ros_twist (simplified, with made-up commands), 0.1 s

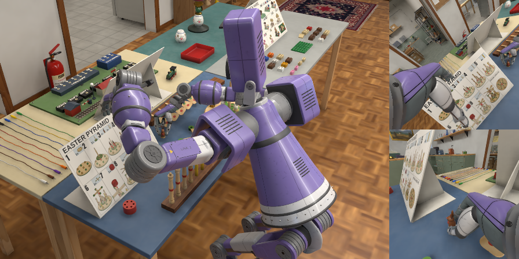R 580 44 36, -43 40 -81, 65 76 3, 7, tips 15 29 124, 16 59 125, 7 44 63, -10 43 56. L 419 353 341, 0 0 -100, -100 0 0, 96, tips 15 12 123, 21 -106 124, 4 -106 125, -13 -107 122. Base. Camera -663 1002 1167, 59 -56 -58, -68 -73 0

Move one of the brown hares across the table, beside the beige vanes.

right_twist: {linear: {x: -0.001, y: -0.001, z: -0.026}, angular: {x: -0.03, y: 0.03, z: 0.00}}
right_gripper: {position: 0.000}
right_thumb: {thumb_x: 0.000, thumb_y: 0.000, thumb_z: 0.000}
right_index: {index_x: 0.000, index_y: 0.000, index_z: 0.000}
right_middle: {middle_x: 0.000, middle_y: 0.000, middle_z: 0.000}
right_ring: {ring_x: 0.000, ring_y: 0.000, ring_z: 0.000}
left_twist: {linear: {x: 0.000, y: 0.000, z: 0.000}, angular: {x: 0.00, y: 0.00, z: 0.00}}
left_gripper: {position: 0.096}
left_thumb: {thumb_x: 0.000, thumb_y: 0.000, thumb_z: 0.000}
left_index: {index_x: 0.000, index_y: 0.000, index_z: 0.000}
left_middle: {middle_x: 0.000, middle_y: 0.000, middle_z: 0.000}
left_ring: {ring_x: 0.000, ring_y: 0.000, ring_z: 0.000}
cmd_vel: {linear: {x: 0.000, y: 0.000}, angular: {z: 0.00}}
